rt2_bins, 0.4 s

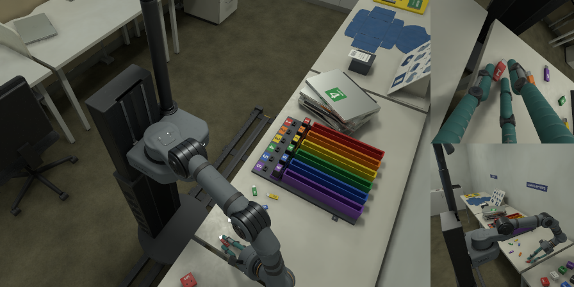R 406 -101 24, -76 24 -60, -57 18 80, 29. Base. Camera 591 -477 1192, -33 51 -79, 84 54 0

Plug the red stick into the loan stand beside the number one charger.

0 128 128 128 128 128 128 254 128 128 128
